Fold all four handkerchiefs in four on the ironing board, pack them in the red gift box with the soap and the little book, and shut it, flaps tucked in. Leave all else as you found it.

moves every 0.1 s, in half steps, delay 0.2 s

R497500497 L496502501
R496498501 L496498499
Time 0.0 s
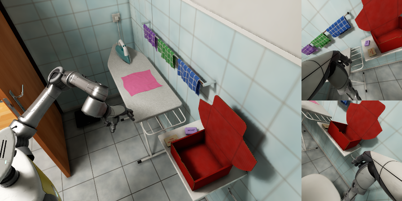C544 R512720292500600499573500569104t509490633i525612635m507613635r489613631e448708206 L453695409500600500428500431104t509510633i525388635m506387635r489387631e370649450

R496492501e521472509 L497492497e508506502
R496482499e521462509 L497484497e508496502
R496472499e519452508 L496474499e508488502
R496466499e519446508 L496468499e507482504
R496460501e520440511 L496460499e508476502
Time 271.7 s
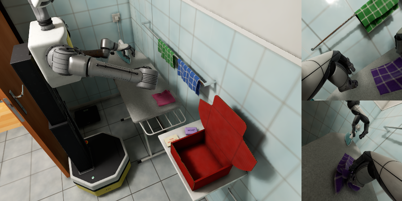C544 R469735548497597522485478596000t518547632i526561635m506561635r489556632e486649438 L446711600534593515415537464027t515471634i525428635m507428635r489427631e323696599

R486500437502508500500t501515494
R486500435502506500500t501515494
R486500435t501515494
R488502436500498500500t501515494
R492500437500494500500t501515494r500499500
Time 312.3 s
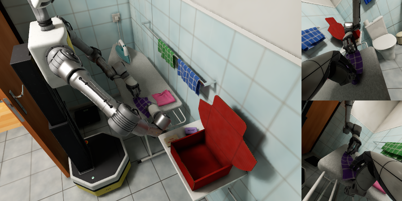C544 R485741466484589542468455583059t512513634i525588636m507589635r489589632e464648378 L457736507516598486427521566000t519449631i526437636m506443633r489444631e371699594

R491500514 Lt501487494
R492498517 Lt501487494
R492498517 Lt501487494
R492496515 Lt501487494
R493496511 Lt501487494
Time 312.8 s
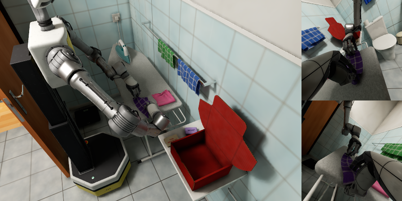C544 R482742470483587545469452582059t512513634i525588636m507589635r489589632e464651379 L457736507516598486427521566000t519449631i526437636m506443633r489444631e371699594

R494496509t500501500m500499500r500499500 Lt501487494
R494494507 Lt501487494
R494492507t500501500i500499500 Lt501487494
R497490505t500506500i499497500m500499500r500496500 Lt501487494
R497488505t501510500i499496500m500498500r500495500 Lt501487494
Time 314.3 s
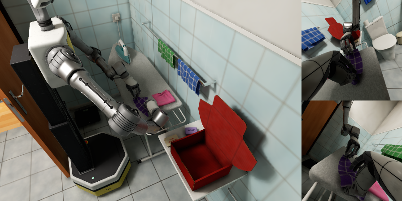C544 R482738472483588545469452582054t513514634i524583635m507585635r489582632e464649378 L457736507516598486427521566000t519449631i526437636m506443633r489444631e371699594

R495496503t501509499i500499500 Lt501487494
Rt501509499i500498500m500498500 Lt501487494
Rt501510499r500499500 Lt501487494
Rt501510499r500499500 Lt501487494
Rt501511499i500499500m500499500r500499500 Lt501487494
Rt501511499 Lt501487494
Rt501511499r500499500 Lt501487494
Rt501511499 Lt501487494
Rt501511499i500499500 Lt501487494
Rt501511499m500499500 Lt501487494
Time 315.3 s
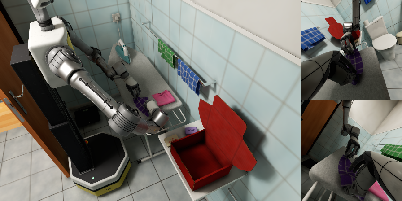C544 R482738471483588545469452582047t513515634i524577635m506579635r489576632e464649378 L457736507516598486427521566000t519449631i526437636m506443633r489444631e371699594

Rt501511499 Lt501487494
Rt501511499r500499500 Lt501487494
Rt501511499 Lt501487494
Rt501511499 Lt501487494
Rt501511499 Lt501487494
Rt501511499 Lt501487494
Rt501511499 Lt501487494
Rt501511499 Lt501487494
Rt501512499 Lt501487494
Rt501512499 Lt501487494
Rt501512499 Lt501487494
Rt501512499 Lt501487494
Rt501512499 Lt501487494
Rt501512499i500499500 Lt501487494
Rt501512499m500499500 Lt501487494
Rt501512499r500499500 Lt501487494
Rt501512499 Lt501487494
Rt501512499 Lt501487494
Rt501512499 Lt501487494
Rt501512499 Lt501487494
Rt501512499 Lt501487494
Rt501512499 Lt501487494
Rt501512499 Lt501487494
Rt501512499 Lt501487494
Rt501512499i500499500 Lt501487494
Rt501512499m500499500r500499500 Lt501487494
Rt501512499 Lt501487494
Rt501512499 Lt501487494
Rt501513499 Lt501487494
Rt501513499 Lt501487494
Rt501513498 Lt501487494
Rt501513498i500499500 Lt501487494
Rt501513498m500499500 Lt501487494
Rt501513499 Lt501487494
Rt501513499 Lt501487494
Rt501513499r500499500 Lt501487494
Rt501513498 Lt501487494
Rt501513498 Lt501487494
Rt501513498 Lt501487494
Rt501513499 Lt501487494
Rt501513499 Lt501487494
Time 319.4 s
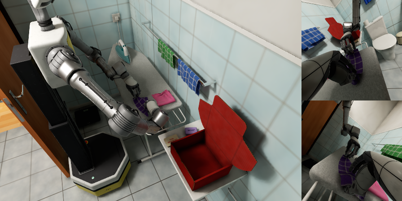C544 R482738471483588545469452582043t513516635i524575635m506577635r489573632e464649378 L457736507516598486427521566000t519449631i526437636m506443633r489444631e371699594

Rt501513499 Lt501487494
R497496505t501513498 Lt501487494
Rt501513498 Lt501487494
Rt501513498 Lt501487494
Rt501513499 Lt501487494
Rt501513499 Lt501487494
Rt501513499 Lt501487494
Rt501513498 Lt501487494
Rt501513498 Lt501487494
Rt501513498 Lt501487494
Rt501513499 Lt501487494
Rt501513499 Lt501487494
Rt501513499 Lt501487494
Rt501513498 Lt501487494
Rt501513498i500499500m500499500 Lt501487494
Rt501513498 Lt501487494
Rt501513498 Lt501487494
Rt501513498 Lt501487494
Rt501513499r500499500 Lt501487494
Rt501513499 Lt501487494
Rt501513499 Lt501487494
Rt501513498 Lt501487494
Rt501514498 Lt501487494
Rt501514498 Lt501487494
Rt501513498 Lt501487494
Rt501513498 Lt501487494
Rt501513498 Lt501487494
Rt501513499 Lt501487494
Rt501513499 Lt501487494
Rt501514499 Lt501487494
Rt501514498 Lt501487494
Rt501514498 Lt501487494
Rt501514498 Lt501487494
Rt501514498 Lt501487494
Rt501513498 Lt501487494
Rt501513498 Lt501487494
Rt501513498 Lt501487494
Rt501514498 Lt501487494
Rt501514498 Lt501487494
Rt501514498 Lt501487494
Rt501514498 Lt501487494
Rt501514498 Lt501487494
Rt501514498 Lt501487494
Rt501514498 Lt501487494
Rt501514498 Lt501487494
Rt501514498 Lt501487494
Rt501514498 Lt501487494
Rt501514498 Lt501487494
Rt501514498 Lt501487494
Rt501514498 Lt501487494
Rt501514498 Lt501487494
R495496505t501514498 Lt501487494
Rt501514498 Lt501487494
Rt501513498 Lt501487494
Rt501513499 Lt501487494
Rt501513499 Lt501487494
Lt501487494
Rt501514498 Lt501487494
Rt501514498 Lt501487494
Rt501514498 Lt501487494
Rt501513498 Lt501487494
Rt501513498 Lt501487494
Rt501513498 Lt501487494
Rt501513498 Lt501487494
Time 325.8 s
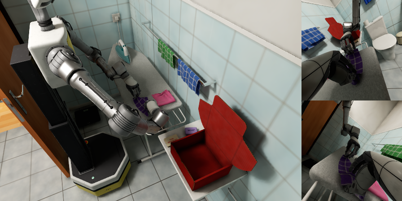C544 R482738471483588545469452582042t513517634i524574635m506576634r489572632e464648378 L457736507516598486427521566000t519449631i526437636m506443633r489444631e371699594

Rt501513498 Lt501487494
Rt501513498 Lt501487494
Rt501513498 Lt501487494
Rt501513499 Lt501487494
Rt501513499 Lt501487494
Rt501513499 Lt501487494
Rt501514498 Lt501487494
Rt501514498 Lt501487494
Rt501514498 Lt501487494
Rt501513498 Lt501487494
Rt501513498 Lt501487494
Rt501513498 Lt501487494
Rt501513498 Lt501487494
Rt501513498 Lt501487494
Rt501513498 Lt501487494
Rt501513498 Lt501487494
Rt501513499 Lt501487494
Rt501513499 Lt501487494
Rt501513499 Lt501487494
Rt501514498 Lt501487494
Rt501514498 Lt501487494
Rt501514498 Lt501487494
Rt501513498 Lt501487494
Rt501513498 Lt501487494
Rt501513498 Lt501487494
Rt501513498 Lt501487494
Rt501513498 Lt501487494
Rt501513498 Lt501487494
Rt501513499 Lt501487494
Rt501513499 Lt501487494
Lt501487494
Rt501514498 Lt501487494
Rt501514498 Lt501487494
Rt501513498 Lt501487494
Rt501513498 Lt501487494
Rt501513498 Lt501487494
R497496503t501513498 Lt501487494
R498496501t501513498 Lt501487494
R498498500t501513499 Lt501487494
R499500496t500506500i500498500m500499500r500499500 Lt501487494
Rt499496501i501502501m500501501r500498500 Lt501487494
R501498494t500499501i501499501m500497501r500495500 Lt501487494
Rt500502501i501497501m500496501r500494500 Lt501487494
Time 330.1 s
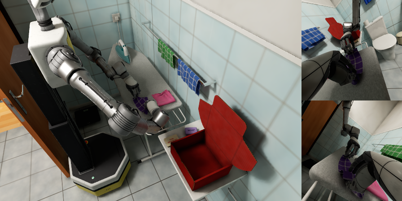C544 R483738471483587545469452582029t515529633i524573635m506576635r489571632e464649378 L457736507516598486427521566000t519449631i526437636m506443633r489444631e371699594

R499498496i500495500m500495500r500494500 Lt501487494
R499498498t501505500i500494500m500494500r500494500 Lt501487494
R499498498t501505500i500494500m500494500r500494500 Lt501487494
Rt501505500i500494500m500494500r500494500 Lt501487494
R498498500t501504500i500494500m500494500r500494500 Lt501487494
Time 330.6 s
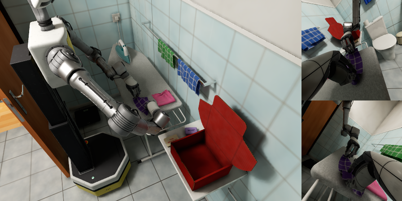C544 R483738470483587545469451582018t516533634i525567636m506568636r489562632e464648378 L457736507516598486427521566000t519449631i526437636m506443633r489444631e371699594

Rt501504500i500494500m500494500r500494500 Lt501487494
R498498500t501505500i500494500m500494500r500494499 Lt501487494
Ri500493499m500494499r500495499 Lt501487494
Rt501505500i500493499m500494499 Lt501487494
Rt501505500i500494499m500494500 Lt501487494
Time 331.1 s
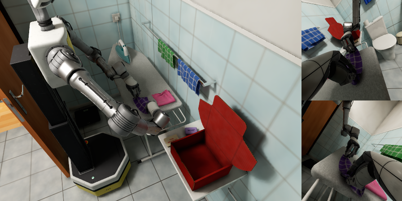C544 R483738469483587545469452582002t517539635i525558636m506559636r489553631e464648378 L457736507516598486427521566000t519449631i526437636m506443633r489444631e371699594

Rt501506500i499495499m500495500 Lt501487494
Rt501508499m500494499 Lt501487494
Rt501509498m500496498 Lt501487494
Rt502518494i497490496m499493496 Lt501487494
Rt503526490i496486494m499491495 Lt501487494
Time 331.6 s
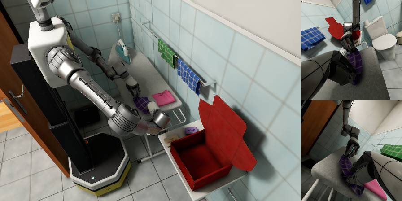C544 R483738469483587545469451582000t517541636i526555636m507555637r489551631e464648378 L457736507516598486427521566000t519449631i526437636m506443633r489444631e371699594

Rt503527489i496485494m499490495 Lt501487494
Rt503526490 Lt501487494
Rt503526490 Lt501487494
Rt503526490 Lt501487494
Rt503526490 Lt501487494
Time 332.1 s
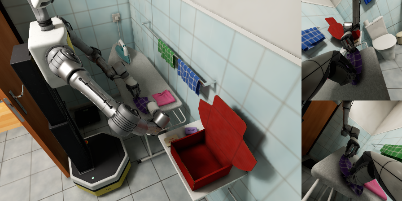C544 R483738469483587545469451582000t517542636i527554636m506554636r489551631e464648378 L457736507516598486428521566000t519449631i526437636m506443633r489444631e371699594

Rt503526490 Lt501487494
Rt503526490 Lt501487494
Rt503526490 Lt501487494
Rt503526490 Lt501487494
Rt503526490 Lt501487494
Rt503526490 Lt501487494
Rt503526490 Lt501487494
R498496501t503526490 L498498501t501487494
R498490500t503526490 L501492502500502500500t501487494
R498482500t503526490 L505484503500504500500t501487494
R499466498499498498500t503526490 L513472505498508500500t501487494
R499450496497498497500t503526490 L519460506499512498500t501487494
R501438494494500499500t503526490 L522448509497514497500t501487494
R501430494496500499500t503526490 L521442507496516499500t501487494
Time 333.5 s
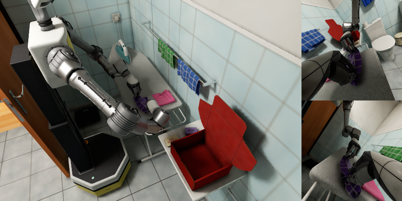C544 R483731469483588544468453582000t517542636i527554636m506553636r489551631e464643375 L460731507515598485431522569000t519449631i526437636m506443633r489444631e376694597

R499428494496500499500t503526490e501440486 L516438504496516499500t501487494e555440537
R497428495496500499500t503526490 L508438500499518498500t501487494
R497428495496500499500t503526490 L502436499499518498500t501487494
R497430495t503526490 L500434498498518500500t501487494
R495428495498498500500t503526490 L500432498498516500500t501487494
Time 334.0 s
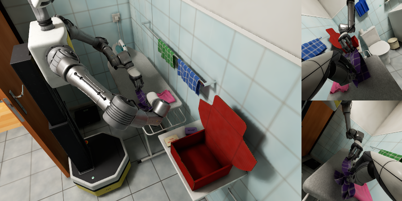C544 R484711467485590540467457584000t517542636i527554636m506553636r489551631e464627370 L464713508514597480445525580000t519449631i526437636m506443633r489444631e389680607

R493428494496498499500t503526490 L501432496498516500500t501487494
R491430496t503526490 L499434496498516500500t501487494
R489432495t503526490 L494436499498512500500t501487494
R481434492500500500500t503526490 L486438497498508500500t501487494
R474436490t503526490 L479440493500506502500t501487494
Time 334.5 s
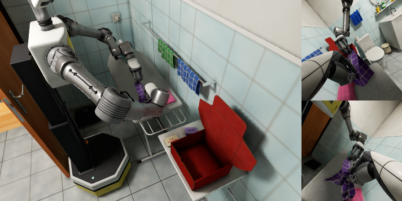C544 R483695465486591538467459585000t517542636i527554636m506553636r489551631e460614366 L464698507512597477455526585000t519449631i526437636m506443633r489444631e399665612

R468440488t503526490 L474446490500506502500t501487494
R468448488t503526490 L472452489500506500500t501487494
R475462492t503526490 L475464492t501487494
R482476496t503526490 L483476494t501488494
R490488500t503526490 L492490498t501488494
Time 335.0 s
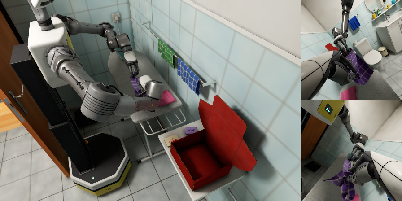C544 R476681462486592538467460585000t517542636i527554636m506553636r489551631e452605361 L459685504511597477459526587000t519449631i526437636m506443633r489444631e402658614

Rt503526490 Lt501488494
Rt503526490 L498498501t501487495
Rt503526490 Lt501487495
Rt503526490 Lt501487495
Rt503526490 Lt501487494
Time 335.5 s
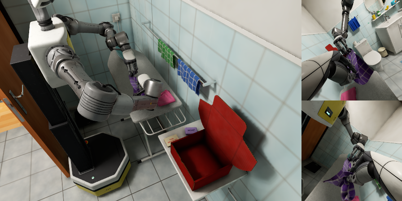C544 R475680462485591538467459585000t517542636i527554636m506553636r489551631e451604360 L458684504511597477459526587000t519449632i526437636m506443633r489444631e403657614

Rt503526490 Lt501487494i496514495r500501500
Rt503526490 Lt501487494
Rt503526490 Lt501487494i497515495
Rt503526490 Lt501487494
Rt503526490 Lt501487494m500501499
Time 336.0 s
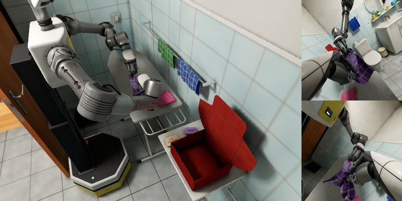C544 R475680462485591538467459585000t517542636i527554636m506553636r489551631e451604360 L458684504511597477459526587000t519449632i525437636m506443633r489445631e403657614

Rt503526490 Lt501487494
Rt503526490 Lt501487494
Rt503526490 Lt501487494
Rt503526490 Lt501487494
Rt503526490 Lt501487494
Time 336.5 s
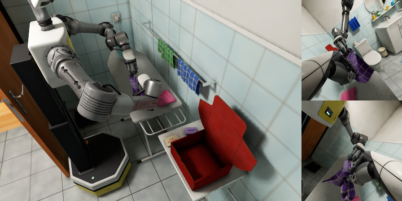C544 R475680462485591538467459585000t517542636i527554636m506553636r489551631e451604360 L458684504511597477459526587000t519449632i526439636m506444633r489445631e403657614

Rt503526490 Lt501487494
Rt503526490 Lt501487494
R498496501t503526490 L498496501t501487494
R499496504498500500500t503524490i495487494m500493496r500501500 L500494502500498500500t501487494
R501498506497500497500t502514494i497494497m500498497r500505501 L503490505500496500500t501487494
R502498509495500497500t501507498i498499499m500501499 L505488505500494500500t501487494
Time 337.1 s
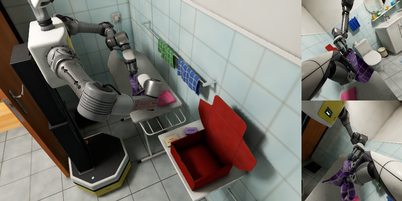C544 R476680462486592537467460585000t517543635i527555636m506554636r489552631e452604361 L458683504511597477458526587000t519449632i526439636m506444633r489445631e403657614

R502496509494500499500t500499500i498505500m500505500r500507500 L506488508500494500500t501487494
R502496509492500498500t500500499i498502500m500503500r500504500 L506488508500494500500t501487494
R502496511493500496500t499496499i498505499m500506500r500505500 L506488508500494500500t501487494
R502496511495500497500t500499500i500501500m500502500r500501500 L505488505500494500500t501487494
R502498509494500499500t499496500i500504500m500504500r500504500 L505486505502494500500t501487494
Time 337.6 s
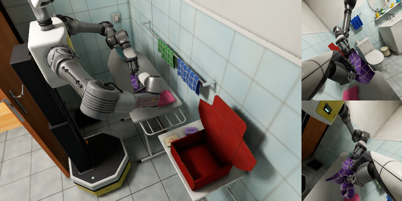C544 R477680464488594532466466587001t517542634i524559636m506559635r489560632e454603362 L461681505512597477454526585000t519449632i526439636m506444633r489445631e403656615

R502498509494500499500 L505486505502494499500t501487494
R502496509495500497500t499494500i500506500m500505500r500506500 L507486506500494498500t501487494
R502496511495502497500t500498500i500502500m500501500r500502500 L507488506500494500500t501487494
R502496511495502497500t499496500i500504500m500504500r500504500 L506488508500494500500t501487494
R500498508494500499500t500498500i500502500m500502500r500502500 L504488507500494500500t501487494
